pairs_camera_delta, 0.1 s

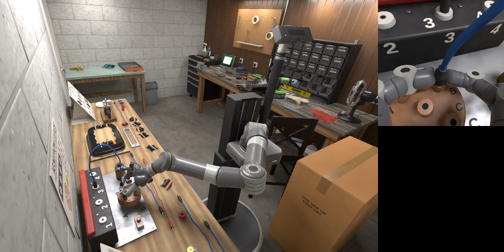R -345 306 985, -87 48 14, -17 -55 82, 10, tips 0 -18 157, 30 95 176, 0 15 159, -30 95 176. Base. Camera 867, 5 -87 -49

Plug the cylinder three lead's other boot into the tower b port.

position x=-1 y=+13 z=+7 rotation rx=+0.2 ry=+0.1 rz=-0.3 grip=-10 thumb thumb_x=+0 thumb_y=+17 thumb_z=-10 index index_x=+0 index_y=+1 index_z=+0 middle middle_x=+0 middle_y=-28 middle_z=-18 ring ring_x=+0 ring_y=+0 ring_z=-1 | base forward=+0 left=+0 turn_left=+0.0
